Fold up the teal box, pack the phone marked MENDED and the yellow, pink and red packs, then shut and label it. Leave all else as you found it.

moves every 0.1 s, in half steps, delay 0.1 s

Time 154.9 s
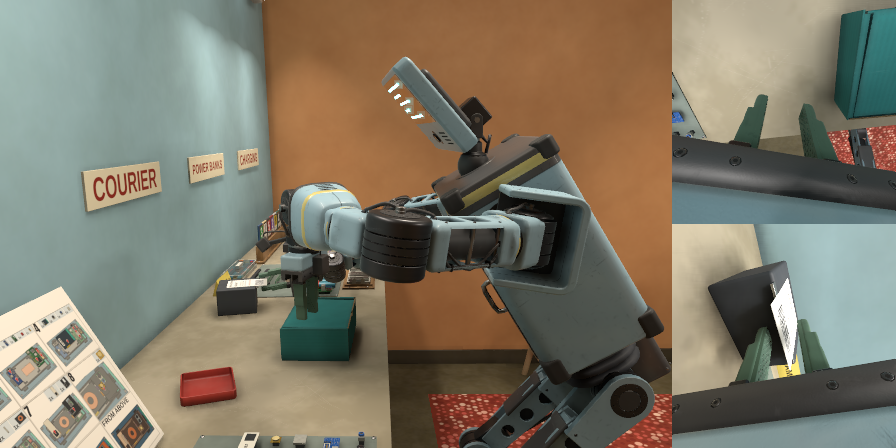C509 R438603637402514486486401498026e546562689 L480586512500600500542500591036e518537445

hold
R500500500500500500494
hold
R500500500500500500495
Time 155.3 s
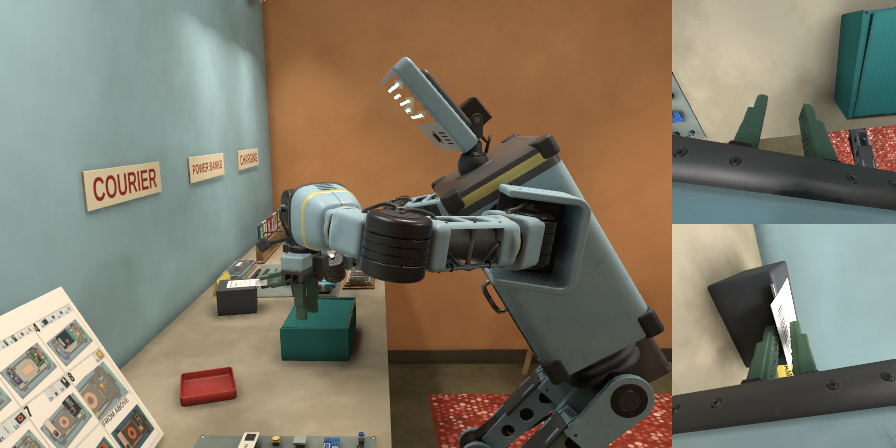C509 R438603637402514486486401498014e546562689 L480586512500600500542500591036e518537445

hold
R500500500500500500497
hold
R501504502499500498497
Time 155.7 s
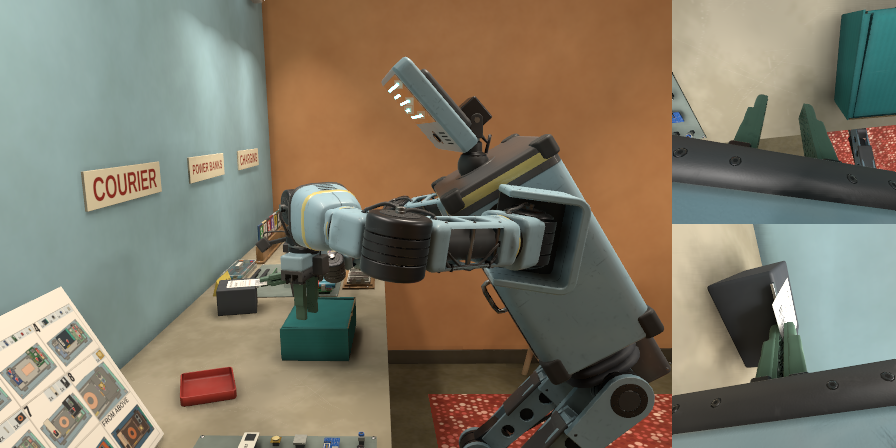C509 R438602637402513486487401498001e546562689 L480585512500600500542500591036e518537445

hold
hold
R503502501
R506496501
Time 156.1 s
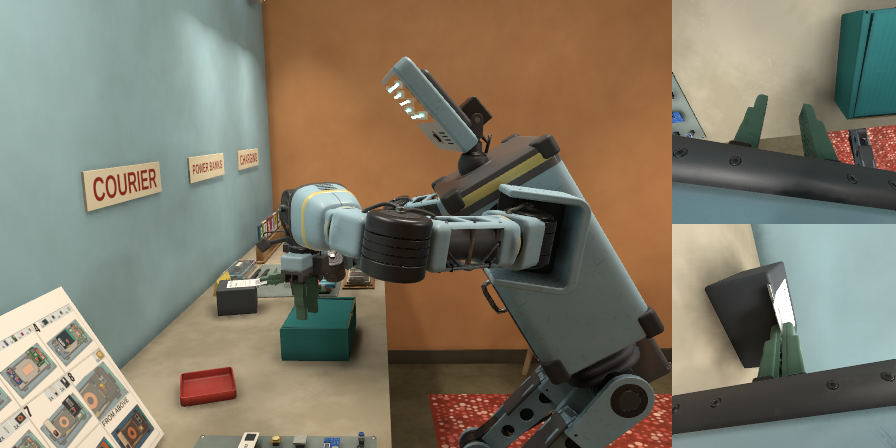C509 R438602637402513486487401499000e546562689 L480586512500600500542500591036e518537445

R511482502501500497500
R517466503502500496500
R516442501503500493500e511450516
R513426501500500490500e510434515
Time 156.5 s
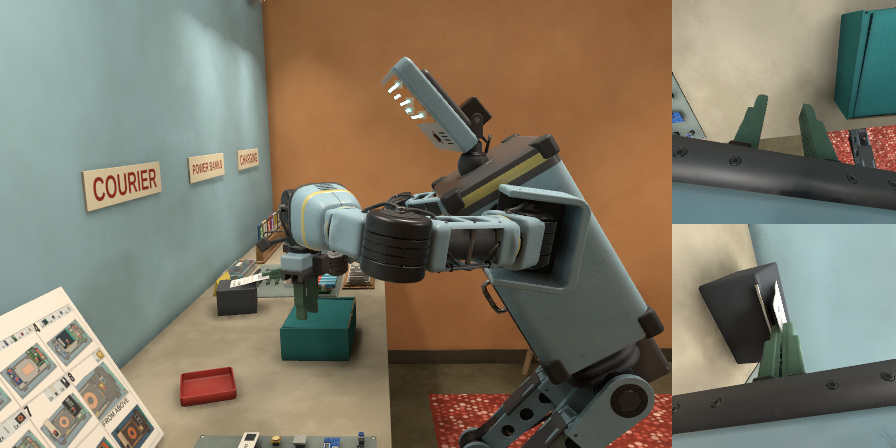C509 R440595638402516486484401497000e548556692 L480585512500600500542500591036e518537445

R507416500501500487500
R506420501501500487500
R503440501500500490500
R501462502501500494500
